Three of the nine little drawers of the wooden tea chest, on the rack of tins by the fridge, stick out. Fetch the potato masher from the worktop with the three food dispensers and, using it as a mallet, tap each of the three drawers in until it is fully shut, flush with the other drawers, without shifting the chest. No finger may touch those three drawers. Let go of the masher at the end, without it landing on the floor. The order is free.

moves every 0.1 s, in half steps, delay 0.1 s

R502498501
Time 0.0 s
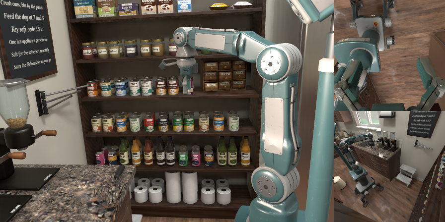C516 R521556511501600501522499598070

R496504500499494502500
R484512502499486502500
R472522505499476502500
R460530506500468504500
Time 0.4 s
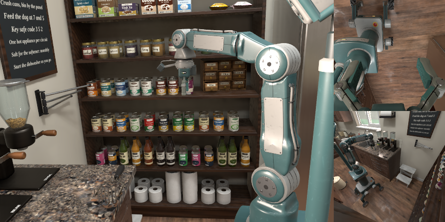C516 R519558512500600500514500599070

R456536505499464506500
R456536506499464506500
R456536506499464506500
R454536506499462506500
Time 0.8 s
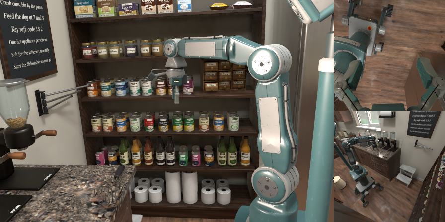C516 R509566513496600499487500599070

R456536505499462506500
R456536505499464506500
R455536504498464505500
R456536506498462505500
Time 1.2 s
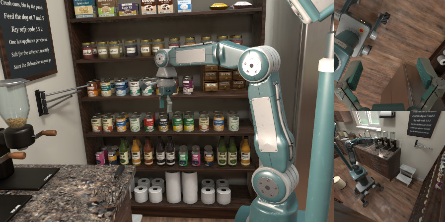C516 R498575514493600496459500591070

R456536505498462505500
R455534504498464505500
R455534504498464505500
R456536505498464505484
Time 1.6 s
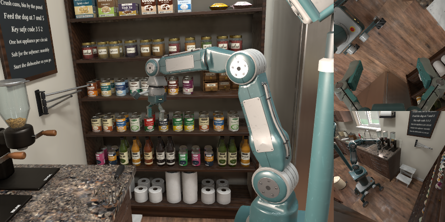C516 R488583515492599492435501576070

R456536505498464505500
R455536502497462503500
R455536502497462503500
R457536503496464505500
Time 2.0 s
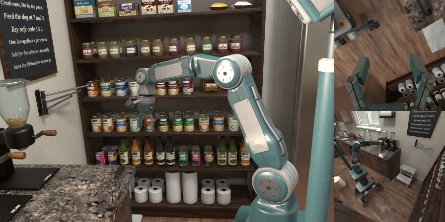C516 R477592516493599487416501554054

R456536505496464505500
R455536502497462503500
R453538503497462503500
R452540505495464502500
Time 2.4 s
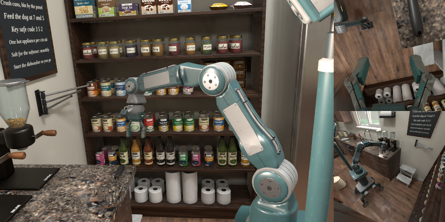C516 R467601516495598481404501528054

R448546508495470502500
R446550509497476501500
R452544509499484502500
R465534509499492502500
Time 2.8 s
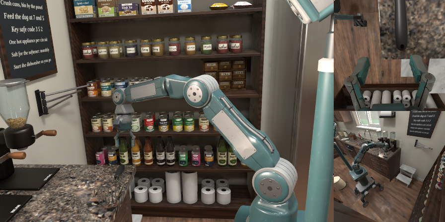C516 R455612518499597478400501506054

R482518505
hold
R502496501
R502496501500500500500
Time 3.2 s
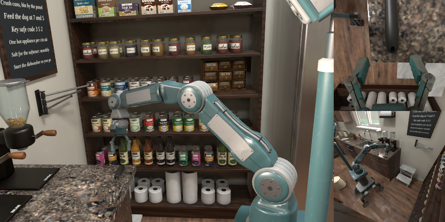C516 R451616519499597477400500504054

hold
R503498499
R502506490496500500500
R498518479487500501500
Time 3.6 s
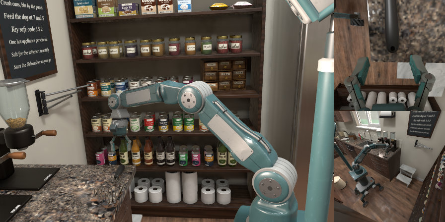C516 R451616519499597477400500504054

R496536465475498502500
R496550455466498502500
R495556456471500502500
R498558466480500500500
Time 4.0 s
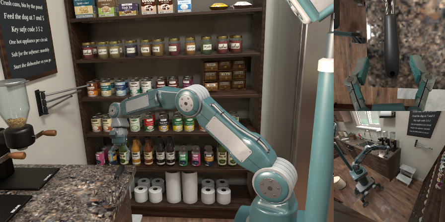C516 R450626511499591458400500503054

R500548476489500500500
R500536485
R501520492
R502506496
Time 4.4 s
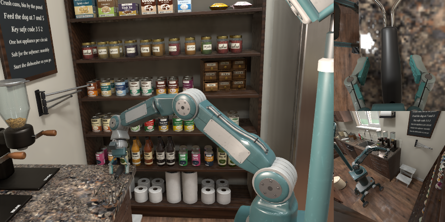C516 R449636507499588452400501503054

hold
R503496499499500502460
R503498499499500502460
R502498501500500500460
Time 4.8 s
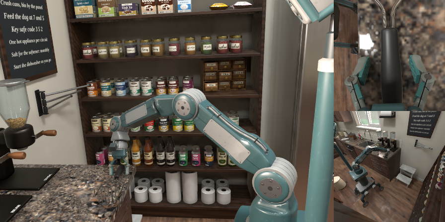C516 R449636507498587452400500503049

R502496501500500500460
R501498498500500500474
hold
hold
hold
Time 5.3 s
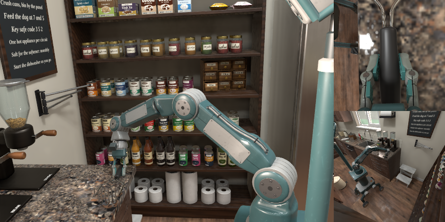C516 R449636507499588452400500503024

R508474497
R514448493
R525420487500502500500
R538406484
R552404486500508500500
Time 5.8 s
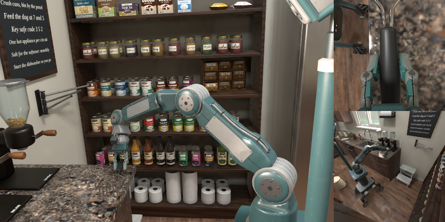C516 R452627505498588452400500504024

R562416493500516500500
R561436505498526499500
R555458518498534499500
R550472526498536499500
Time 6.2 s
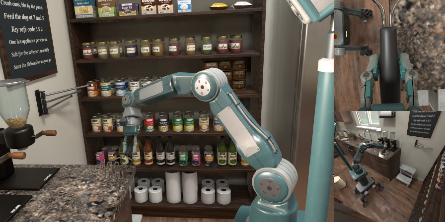C516 R464609504492588453401500516024

R547478527500536500500
R547484527500536500500
R547484527500536500500
R547482527500536500500
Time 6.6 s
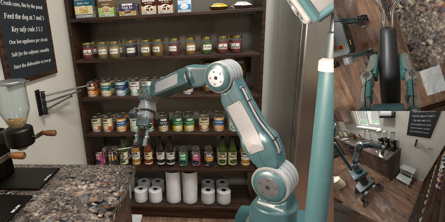C516 R475605510479588456410500543024

R548480526500536500500
R546478525500536500500
R545478527500536500500
R547478527500536500500
